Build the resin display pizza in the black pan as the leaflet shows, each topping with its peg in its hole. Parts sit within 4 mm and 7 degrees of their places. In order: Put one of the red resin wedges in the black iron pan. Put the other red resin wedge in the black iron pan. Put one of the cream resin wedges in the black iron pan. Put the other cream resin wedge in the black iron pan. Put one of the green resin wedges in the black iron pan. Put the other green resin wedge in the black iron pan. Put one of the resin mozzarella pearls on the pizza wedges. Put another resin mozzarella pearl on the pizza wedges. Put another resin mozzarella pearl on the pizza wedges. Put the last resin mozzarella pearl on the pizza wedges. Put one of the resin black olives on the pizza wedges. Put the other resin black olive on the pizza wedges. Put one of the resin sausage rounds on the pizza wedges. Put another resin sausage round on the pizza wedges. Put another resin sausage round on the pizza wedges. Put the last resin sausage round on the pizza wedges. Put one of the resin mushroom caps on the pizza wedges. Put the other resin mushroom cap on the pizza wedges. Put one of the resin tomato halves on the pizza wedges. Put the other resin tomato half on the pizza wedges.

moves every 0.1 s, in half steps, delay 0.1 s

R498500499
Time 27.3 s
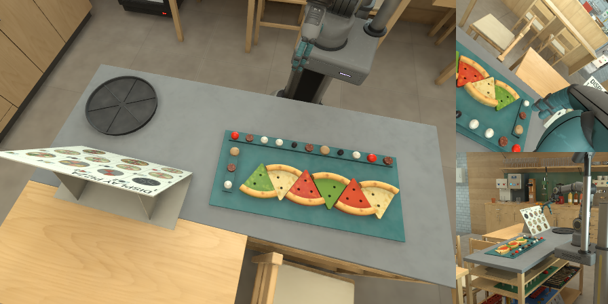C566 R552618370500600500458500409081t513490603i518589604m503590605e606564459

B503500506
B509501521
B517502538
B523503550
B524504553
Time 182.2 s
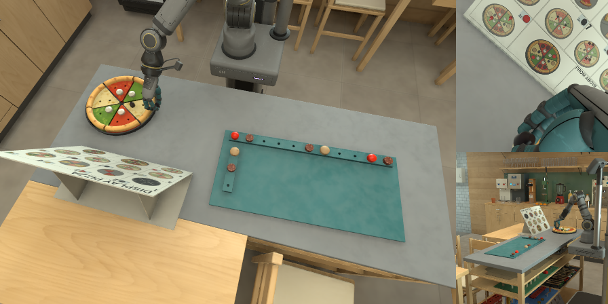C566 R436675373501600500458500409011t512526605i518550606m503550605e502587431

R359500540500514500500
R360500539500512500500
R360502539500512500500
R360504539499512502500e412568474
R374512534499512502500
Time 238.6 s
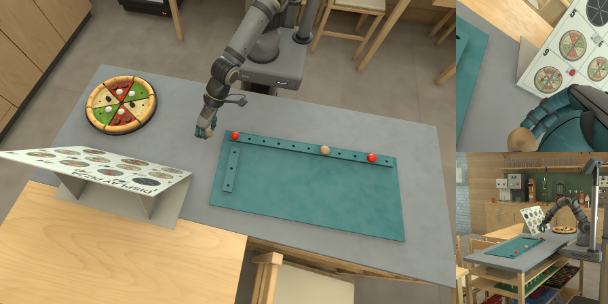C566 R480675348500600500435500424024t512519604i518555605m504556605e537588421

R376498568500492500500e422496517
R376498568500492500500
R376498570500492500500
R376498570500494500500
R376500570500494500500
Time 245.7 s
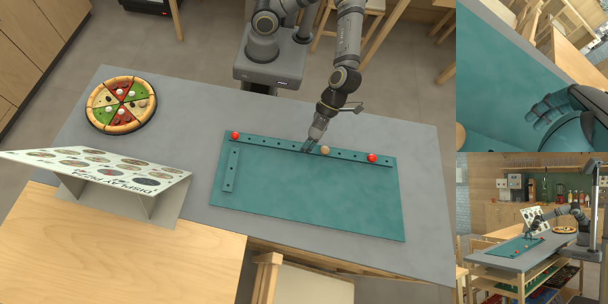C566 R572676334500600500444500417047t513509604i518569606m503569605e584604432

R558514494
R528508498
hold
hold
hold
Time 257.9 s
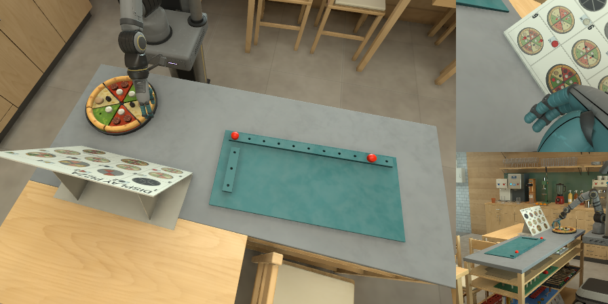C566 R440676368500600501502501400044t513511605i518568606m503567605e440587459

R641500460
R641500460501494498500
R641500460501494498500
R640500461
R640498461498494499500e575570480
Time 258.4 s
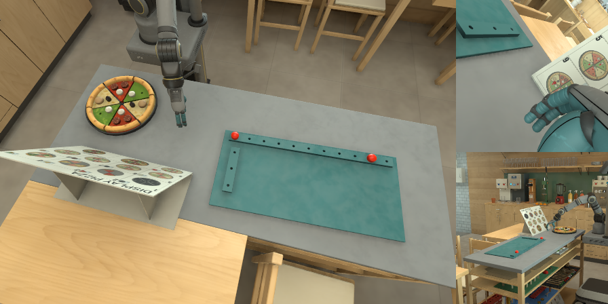C566 R466675360500600501505501400044t513511605i518568606m503567605e454595456

R641498460498494499500
R639500459498494499500
R636504462499494498500
R615510469
R593516475499496498500
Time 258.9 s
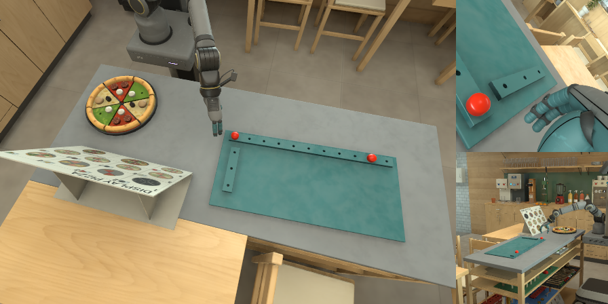C566 R496675351499600500509500400044t513511605i518568606m503567605e467611450

R555512483
R528506491
R507502496500498500500
hold
hold
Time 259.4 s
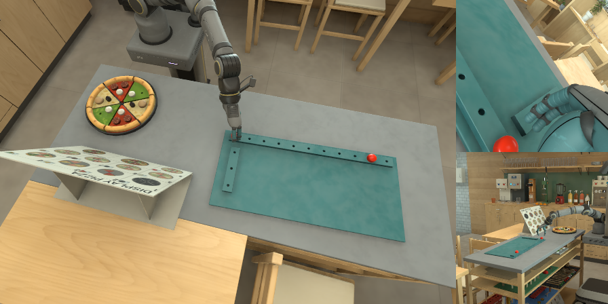C566 R508678348500600500510500401044t513511605i518568606m503567605e470620444

hold
hold
R496512501t500506500i499494500m500495500
R496526501
R498534501m500495500
R498532501t500505500i500493500m500494500
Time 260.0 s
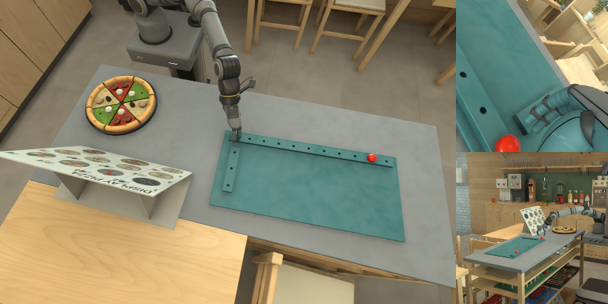C566 R508680348500600500511500401035t513515605i517563606m503563605e470621444

R498526501t500505500i500493500m500495500
R498518499i500493500m500494500
R498510499499500498500t500505500i500492500m500494500
Rt500505500i500492500m500494500
Rt499500500i500498499m500494500
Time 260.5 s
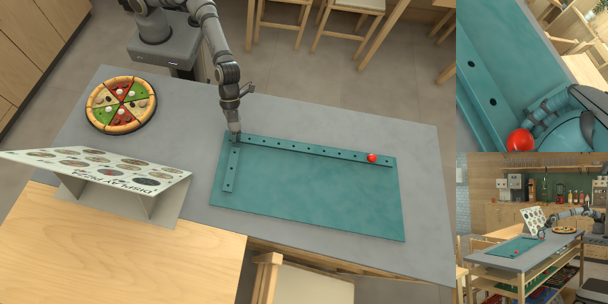C566 R508685348500600500511500401023t513520605i517555606m504556606e471622444

Rm500494500
Rt500507498i500492498m500499499
Rt501513497i500489497m500498498
R498494501t501517496i500487497m500497498
R498482501m500496498
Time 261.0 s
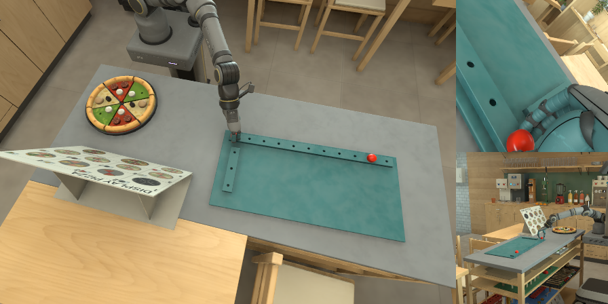C566 R508685348501600500511500401020t513520605i518553606m503553605e471622444

R491464502
R478448504500498500500t502515496
R448446508500494500500
R413456514500490500500e467424526
R382474520500486500500
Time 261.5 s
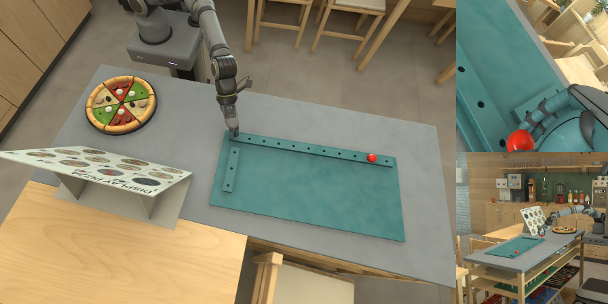C566 R505678348501600500512500401019t512521605i519552606m503552605e469617445

R364488525500484500500
R357496527502484501500
R356498529501484502500
R358500530501484502500
R359500528502484501500
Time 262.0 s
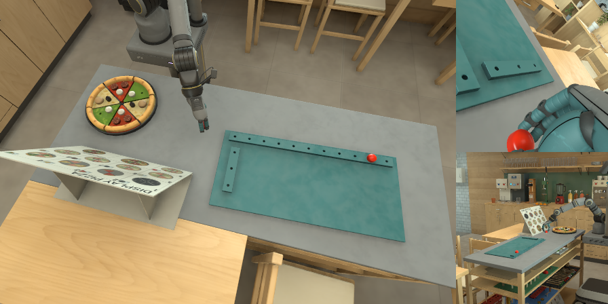C566 R476675354501600499524499403019t512521605i519552606m503552605e450596450

R357498527502482501500
R357498527500482500500t503515496i498487495e407464506
R355498527500482500500
R357498527500482500500
R357498525500482500500
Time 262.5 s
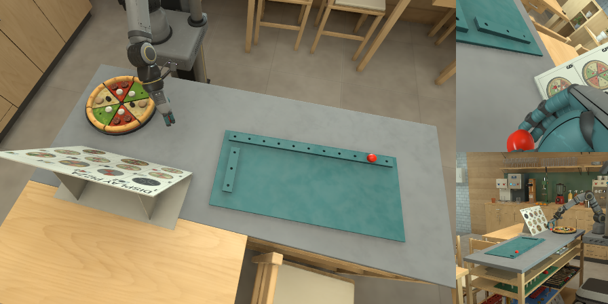C566 R446675360501600500535499406019t513520605i518552606m503552605e431588451

R357498525500482500500
R357500525500484500500
R355500527502484501500
R357500527501482502500
R357500527502482501500
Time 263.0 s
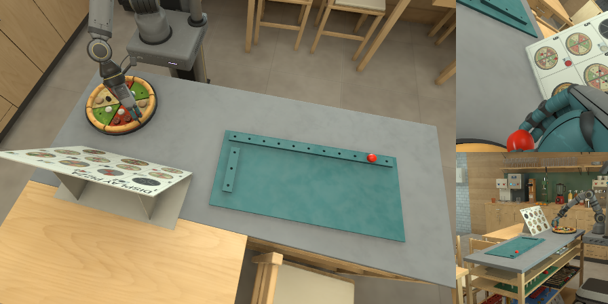C566 R417675366501600500546499411019t513520605i518552606m503552605e420587451

R357502527500482500500
R357504525500484500500e460522466
R371512523500486500500e461526462
R394522519500488500500
R427524514
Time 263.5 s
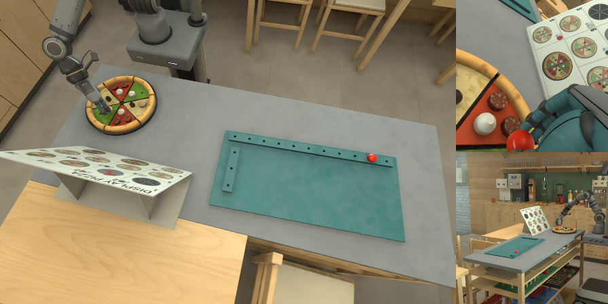C566 R391676371501600500556500417019t513520605i518552606m503552605e413590446

hold
R485506502499498502500
R496502501
hold
hold
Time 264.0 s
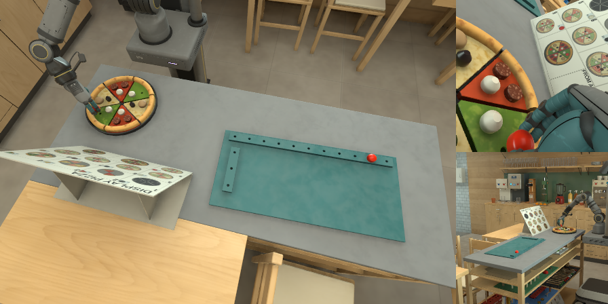C566 R381679373500600500559500419019t513520605i518552606m503552605e409593442

R500512500
R502522501
R500530500
R500528500
R500524500
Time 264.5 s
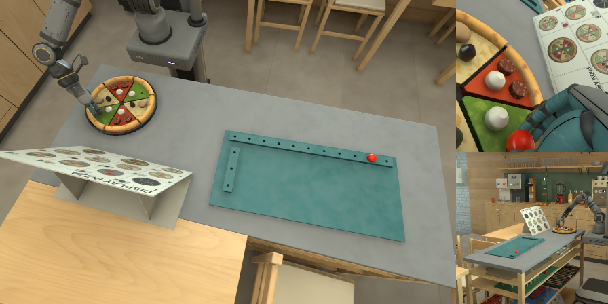C566 R382682373500600500559500419019t513520605i518552606m503552605e409594441

R500520500
hold
hold
hold
Rt501512497i499491497m501498499
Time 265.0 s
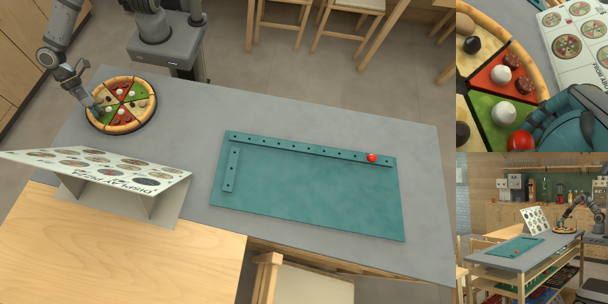C566 R382685373500600500559500419020t513520605i518552606m504552605e408595440

R500500500t500504499i500497499m500499500
Rt500499500i500501500m500501500
R500496500t500499500i500501500m500501500
R498490499t500498500i500502500m500502500
R498480499t500498500i500502500m500503500
R498464499t500495500i500507500m500507500
R504452499t500491500i500513499m500512500
R526452497t500493500m500511500
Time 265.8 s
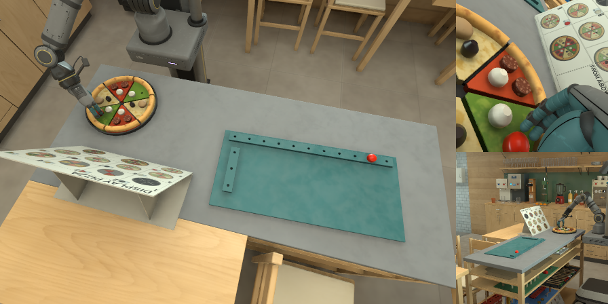C566 R382682373500600500559500419030t513515605i518558606m503558605e409593442

R557462491t500497499
R593476487
R621488483t500501500
R637496481m500501500
R643498479
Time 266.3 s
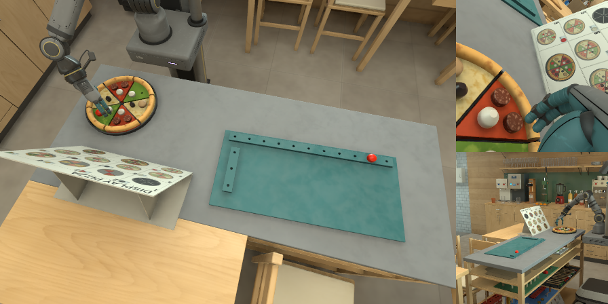C566 R397675370500600500559500419044t513511604i518568605m503567605e415589448

R643498479
R645498480
R645500480e543498504
R645500480
R643500479
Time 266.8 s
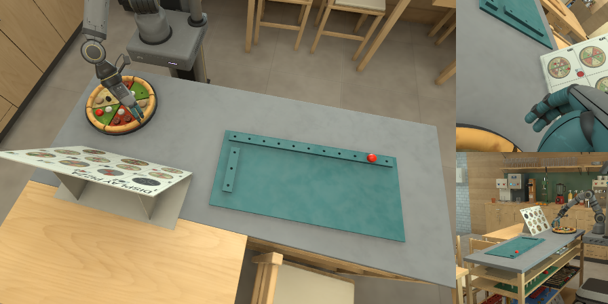C566 R427676366500600500559500419044t513511605i518568605m503567605e424587450

R645498480
R643498479
R645498480
R645500480
R645498480
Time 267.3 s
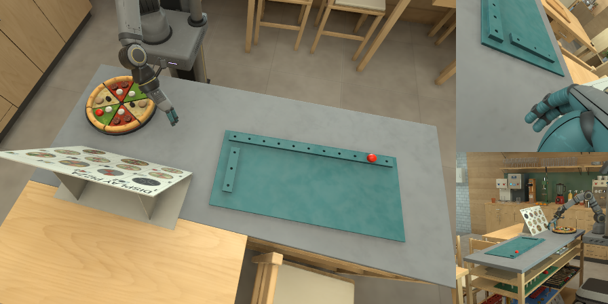C566 R455676361500600500559500419044t513511605i518568605m503567605e431589448

R643498479e573536484
R645498480e579542485
R645498482e581548486
R645498482e580556483
R643500481e578566483
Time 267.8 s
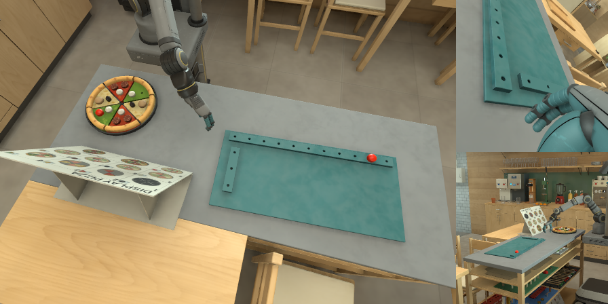C566 R485675357500600500559501419044t513511605i518568605m503567605e446597444

R637500479e575576480
R621500483
R598498487
R562498493
hold
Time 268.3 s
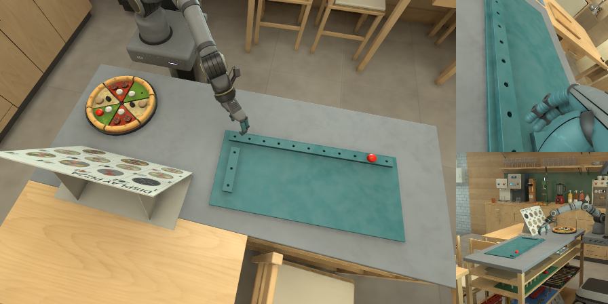C566 R512676353499600500559501419044t513511605i518568605m503567605e461611440

hold
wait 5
R496498499
hold
hold
R498498499
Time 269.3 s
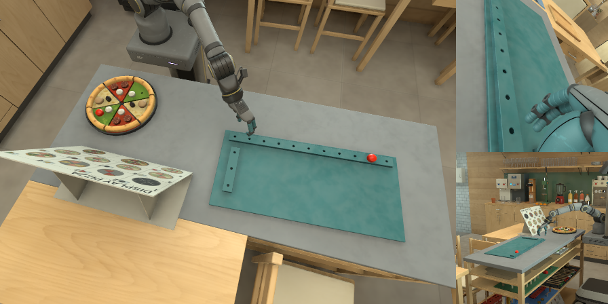C566 R516675352500600500559500419044t513511605i518568605m503567605e462614440

hold
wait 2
B500504500
B500513500
B500523500
B500532500
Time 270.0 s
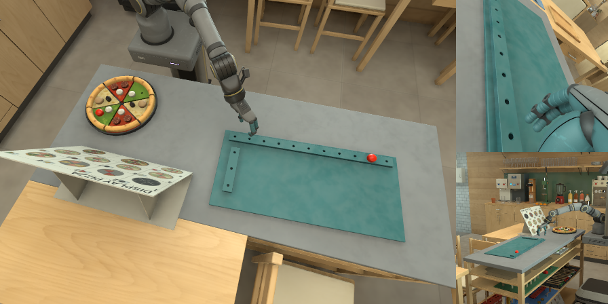C566 R521675351500600500559500419044t513511605i518568605m503567605e467614438

B500540500
B500547500
B500553500
B500559500
B500564500
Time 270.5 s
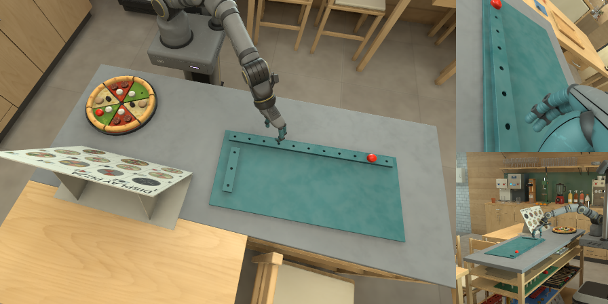C566 R543675345500600500559500419044t513511605i518568605m503567605e486614434

B500568500
B500570500
B500570500
B500569500
B500567500
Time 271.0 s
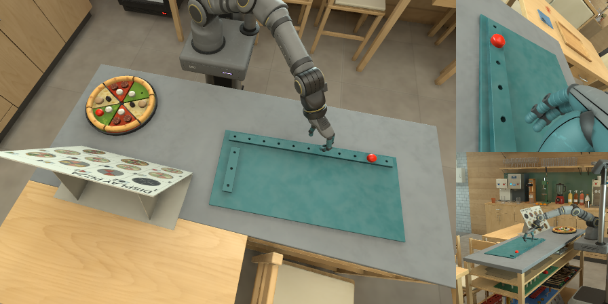C566 R579675337500600500559500419044t513511605i518568605m503567605e521614425

B500564500
B500560500
B500555500
B500548500
B499540500
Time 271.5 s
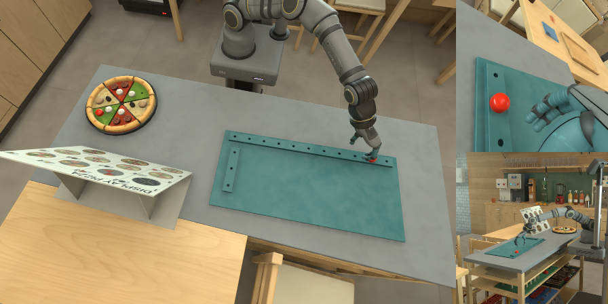C566 R611675329500600500559500419044t513511605i518568605m503567605e554614417

B499532500
B500523500
B501513500
hold
hold
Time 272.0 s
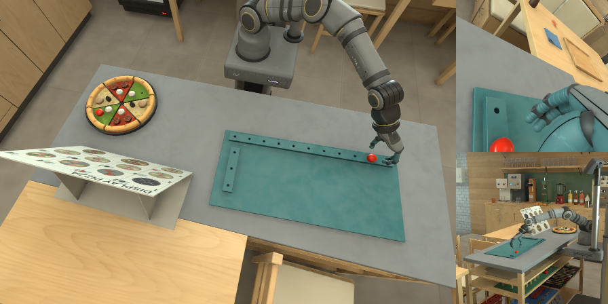C566 R623675326500600500559500419044t513511605i518568605m503567605e569614414

hold
hold
hold
hold
R498520499t500504500i500496500m500496500
R498538499t500505500i500495500m500495500
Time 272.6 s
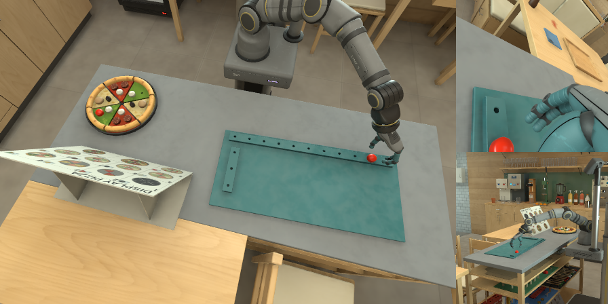C566 R623675326500600500559500419044t513511605i518568605m503567605e569614414

R499550498t500505500i500495500m500495500
R499544498t500505500i500495500m500495500
R498534499t500504500i500495500m500495500
R498522499t500505500i500495500m500495500
Rt500505500i500496500m500495500
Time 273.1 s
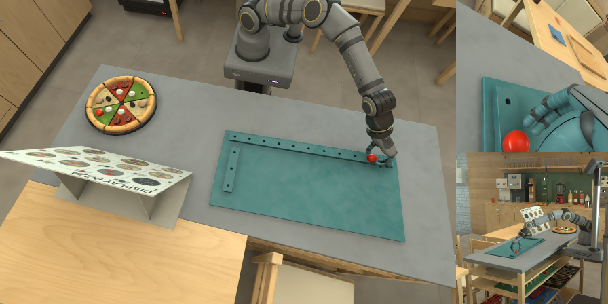C566 R623684326500600500559500419031t513517605i518561605m503560605e570617412

Rt500505500i500495500m500495500
Rt500505500i500496500m500495500
Rt500500499i500495500m500495500
Rt500504499i500498500m500499500
Rt500509498i500496499m500499499
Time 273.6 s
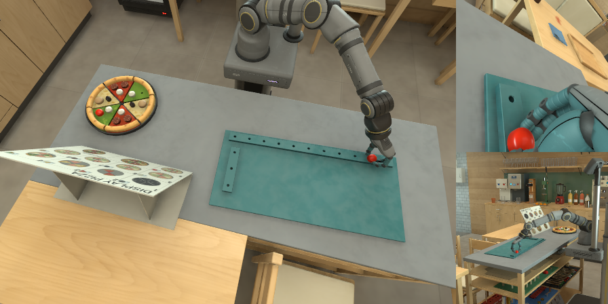C566 R623685326500600500559500419022t513520605i518555606m503553606e570617412

R498494501t501515497i499494498m500498499
R498482501t501515496i499493497m500497498
R491464502t501515496i499491497m501495498
R477448506
R450446515
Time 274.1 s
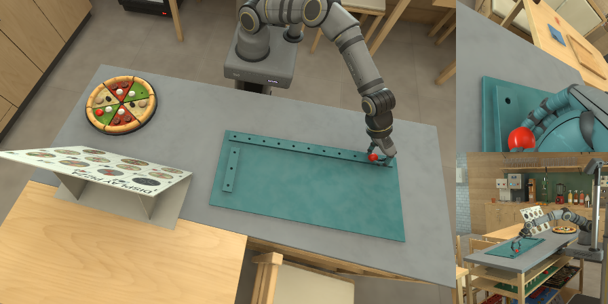C566 R622681326500600500559500419020t513523605i518556605m504554605e569614413

R413456527
R383472539
R366486547
R361494549
R359498549e419434537
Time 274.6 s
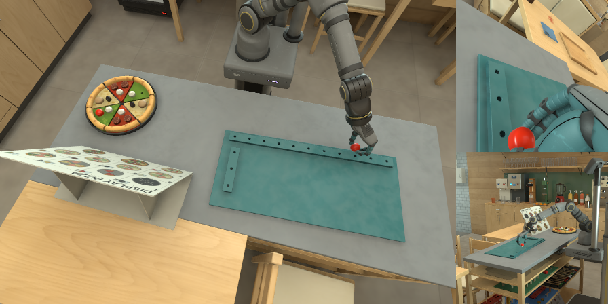C566 R600675334500600499559499419020t513523605i518556605m504554605e555597420

R357500548e420444537
R357500548e422452538
R357500548e424460538
R357500548e430466540
R357500548e438474542
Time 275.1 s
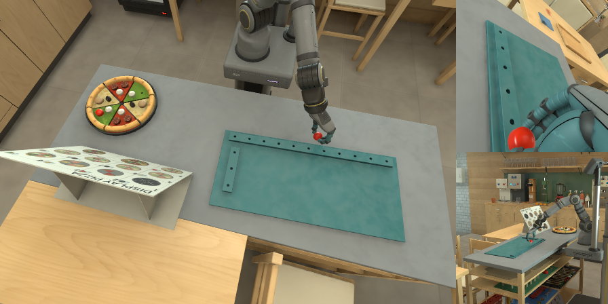C566 R571675344500600499559499419020t513523605i518556605m504554605e539587429

R358500546
R358500546
R356500546
R358500546
R358500546
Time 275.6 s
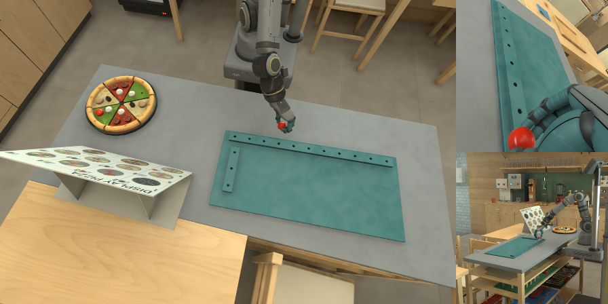C566 R545675353500600499559499419020t513523605i518556605m504554605e531583436

R358500546
R356500546
R358500546
R358500546
R358500546
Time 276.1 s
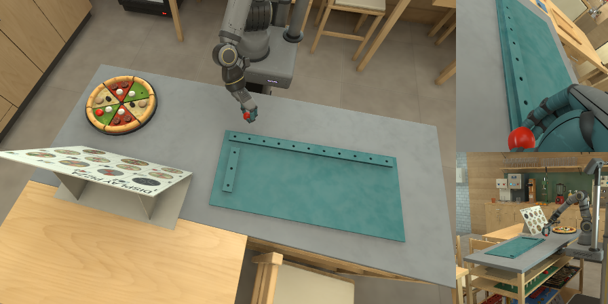C566 R516675363500600499559499419020t513523605i518556605m504554605e525582440

R358500546
R358500546
R359500547
R359500547e465524442
R359500547
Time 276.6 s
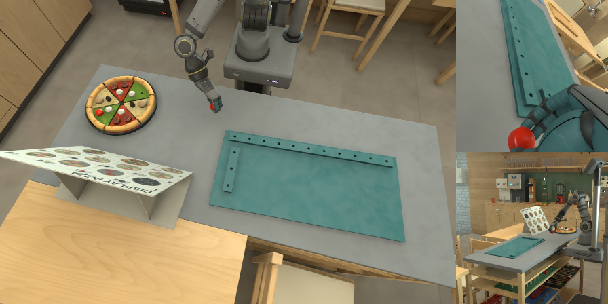C566 R484675374500600499559499419020t513523605i518556605m504554605e518585432

R359500547
R359500547
R359500547
R359502547
R359502547
